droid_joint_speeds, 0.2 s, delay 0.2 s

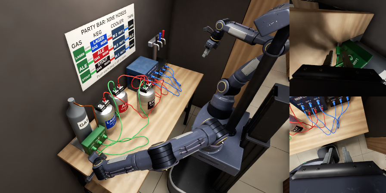R joints 44 -30 22 108 -4 78 -13, 276 -331 1163, 25 -5 -97, -21 -98 0, 31. L joints 58 58 25 58 18 46 19, 590 524 817, 63 -38 -68, 75 6 66, 31. Torso joints 500. Base. Camera 106 814 1759, 36 -64 -68, -86 -50 1

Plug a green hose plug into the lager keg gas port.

[0.00, 0.00, 0.00, 0.00, 0.00, 0.00, 0.00, 0.72, -0.03, 0.04, -0.01, -0.04, 0.00, -0.02, 0.01, 0.72, 0.000, 0.000, 0.000, 0.00]
